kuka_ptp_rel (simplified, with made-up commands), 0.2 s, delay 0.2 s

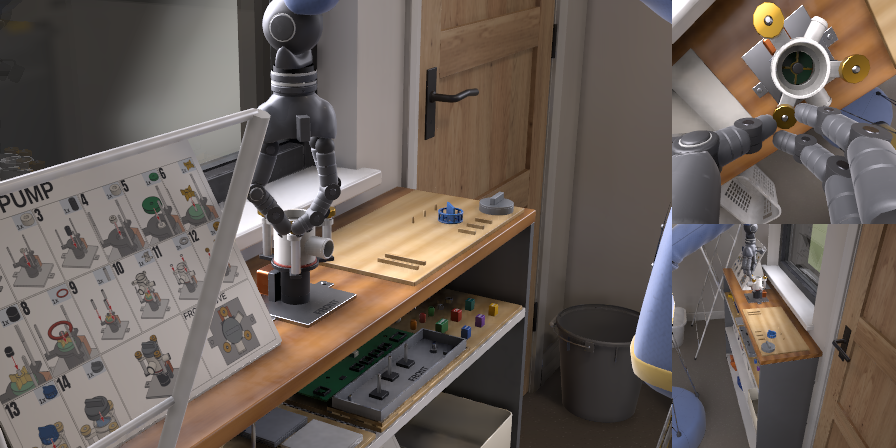R joints 124 -4 -106 100 -66 30 -38, 603 252 1005, 0 0 -100, -60 -80 1, 6, tips 0 -19 174, 15 19 178, -15 -1 173. Torso joints 579. Camera -175 1274 1427, 54 -78 -32, -82 -57 0

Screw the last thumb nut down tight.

PTP_REL {A1 -1.00, A2 0.21, A3 1.12, A4 -0.27, A5 -1.50, A6 -0.78, A7 8.93}
GRIP(0.0)
SET_thumb({thumb_x 0.0, thumb_y 1.4, thumb_z -0.1})
SET_index({index_x 0.0, index_y -2.7, index_z -1.2})
